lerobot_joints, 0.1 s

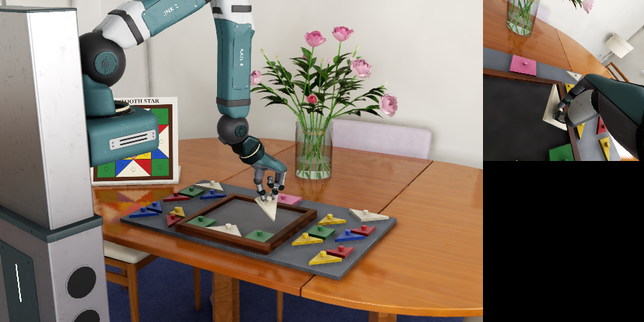R joints 15 53 129 -40 14, 489 -94 807, 7 13 -99, 90 -44 0, 2, tips 15 34 124, 16 58 126, 6 44 65. Torso joints 703. Base. Camera -628 -1034 1338, 70 65 -29, 68 -73 -1
{"j1.pos": 15.2, "j2.pos": 53.1, "j3.pos": 129.0, "j4.pos": -40.0, "j5.pos": 13.6, "grip.pos": 2, "thumb_x.pos": 15.0, "thumb_y.pos": 33.9, "thumb_z.pos": 124.3, "index_x.pos": 16.0, "index_y.pos": 57.5, "index_z.pos": 125.7, "middle_x.pos": 6.4, "middle_y.pos": 44.4, "middle_z.pos": 65.2, "t1.pos": 703.1, "forward.pos": 0.0, "left.pos": 0.0, "turn_left.pos": 0.0}

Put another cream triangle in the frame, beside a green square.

{"j1.pos": 17.7, "j2.pos": 57.8, "j3.pos": 127.4, "j4.pos": -43.3, "j5.pos": 16.7, "grip.pos": 0, "thumb_x.pos": 15.9, "thumb_y.pos": 40.7, "thumb_z.pos": 122.4, "index_x.pos": 16.9, "index_y.pos": 51.4, "index_z.pos": 123.7, "middle_x.pos": 6.4, "middle_y.pos": 44.3, "middle_z.pos": 65.0, "t1.pos": 703.1, "forward.pos": 0.3, "left.pos": 0.0, "turn_left.pos": 0.0}
